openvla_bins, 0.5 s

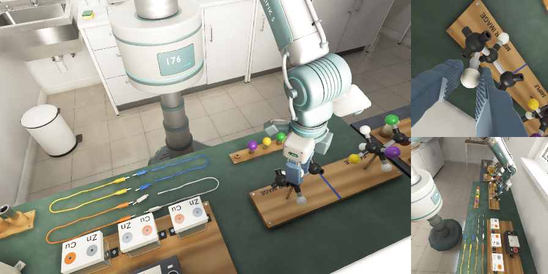R 227 76 557, 19 66 73, 60 -66 44, 23. Base. Camera 683, -4 -68 -73

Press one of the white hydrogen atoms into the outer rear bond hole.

130 156 114 142 181 165 0 128 128 128
